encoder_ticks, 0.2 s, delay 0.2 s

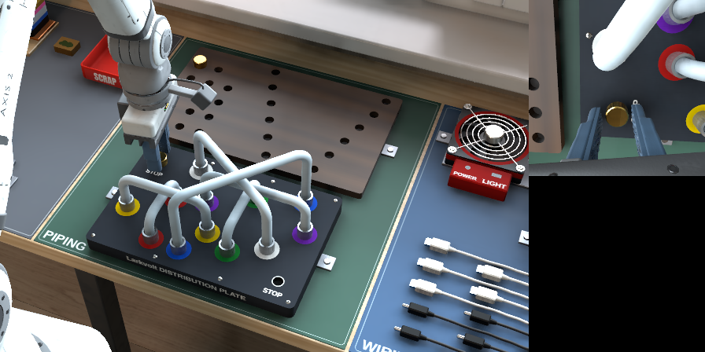R joints 1 41 116 -1 23 88, 532 -10 31, 0 -1 -100, -100 -4 0, 30. Torso joints 495. Camera -251 -409 939, 64 19 -74, 27 -96 -1
2060,2515,3365,2039,2311,3044,30,495

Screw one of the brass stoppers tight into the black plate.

2061,2514,3366,2045,2309,2476,30,495
